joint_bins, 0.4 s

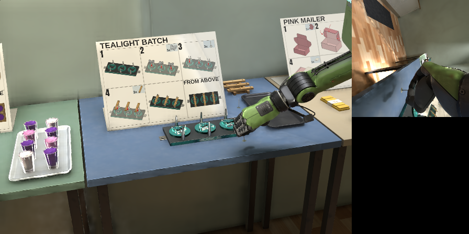R joints -42 34 110 -13 -19, 305 -323 47, 45 -42 -79, 74 67 7, 0, tips 17 38 107, 19 51 108, 7 43 73, -10 40 65. Torso joints 832. Base. Camera 340 800 648, 13 -89 -44, -99 -13 -3

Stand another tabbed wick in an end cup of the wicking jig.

112 173 136 152 144 0 128 128 128 128 128 128 128 128 128 128 128 128 128 128 128 128
